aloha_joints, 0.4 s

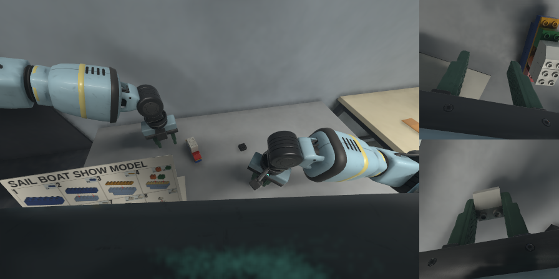R joints 73 50 -78 134 64 -94 -65, 316 -190 104, 0 0 -100, 57 82 0, 31. L joints 123 29 -125 102 98 -60 83, 470 157 137, 0 0 -100, 29 -96 1, 50. Torso joints 472. Base. Head -2 54. Camera 142 -3 602, 59 -2 -81, -4 -100 0
[2.140, 0.513, -2.185, 1.783, 1.710, -1.051, 1.456, 0.45, 1.279, 0.870, -1.357, 2.330, 1.120, -1.647, -1.134, 0.28, 0.472, 0.000, 0.000, 0.000, -0.036, 0.942]

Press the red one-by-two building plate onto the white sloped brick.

[2.058, 0.839, -2.153, 1.861, 1.555, -1.105, 1.162, 0.45, 1.400, 0.559, -1.290, 2.053, 1.222, -1.765, -0.355, 0.00, 0.472, 0.000, 0.000, 0.000, -0.034, 0.942]
